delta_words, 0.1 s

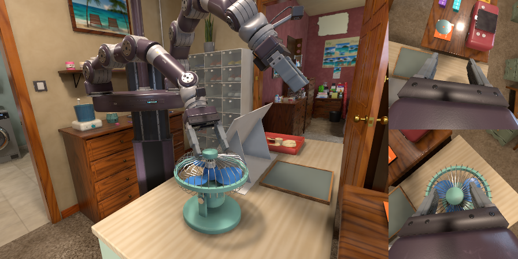R 38 196 514, 25 76 -59, -92 0 -39, 75. L 246 29 478, 54 77 -35, -54 0 -84, 70. Base. Camera 407, -1 26 96, 100 5 0

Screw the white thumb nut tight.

R left 2 up 27 away 1 L right 0 B500500500
